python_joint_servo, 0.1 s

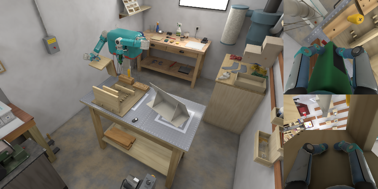R joints 32 22 -17 94 109 -62 -93, 468 -40 1248, 2 100 1, -53 0 85, 22, tips 0 -17 123, 18 0 123, 0 18 122, -18 0 123. L joints 95 61 -72 127 106 -87 0, 337 167 1261, 2 -1 -100, -8 100 -1, 35, tips 0 23 121, 24 0 121, 0 -26 122, -24 0 121. Torso joints 654. Base. Camera 1671 1226 2123, -67 -39 -63, -50 86 0
right.servo_j([0.560, 0.388, -0.297, 1.648, 1.911, -1.084, -1.618])
right.gripper.move(0.022)
right.move_thumb(0.000, -0.017, 0.123)
right.move_index(0.018, 0.000, 0.123)
right.move_middle(0.000, 0.018, 0.122)
right.move_ring(-0.018, 0.000, 0.123)
left.servo_j([1.656, 1.064, -1.260, 2.215, 1.854, -1.512, 0.008])
left.gripper.move(0.035)
left.move_thumb(0.000, 0.023, 0.121)
left.move_index(0.024, 0.000, 0.121)
left.move_middle(0.000, -0.026, 0.122)
left.move_ring(-0.024, 0.000, 0.121)
torso.move(0.654)
base.move(0.000, 0.000, 0.000)

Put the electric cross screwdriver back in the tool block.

right.servo_j([0.603, 0.388, -0.301, 1.540, 1.973, -1.105, -1.452])
right.gripper.move(0.006)
right.move_thumb(0.000, 0.013, 0.102)
right.move_index(-0.024, -0.003, 0.083)
right.move_middle(0.001, -0.023, 0.083)
right.move_ring(0.024, -0.002, 0.081)
left.servo_j([1.561, 1.102, -1.300, 2.260, 1.737, -1.459, -0.065])
left.gripper.move(0.020)
left.move_thumb(0.000, -0.006, 0.102)
left.move_index(-0.017, 0.000, 0.090)
left.move_middle(0.000, 0.017, 0.090)
left.move_ring(0.017, -0.002, 0.089)
